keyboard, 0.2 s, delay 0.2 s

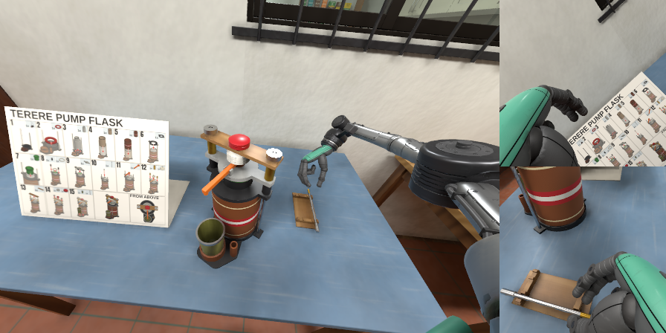R 253 400 406, 8 77 -63, -98 18 10, 20, tips 15 29 125, 23 64 125, 6 64 125, -10 40 66, -21 39 60. L -454 -3 100, 10 94 34, -27 35 -90, 72, tips 15 -3 125, 24 -90 125, 6 -90 125, -10 -41 66, -22 -39 60. Base. Head -19 27. Camera 469, 5 64 76, 100 -8 0

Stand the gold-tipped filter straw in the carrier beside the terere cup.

R> a1 f4
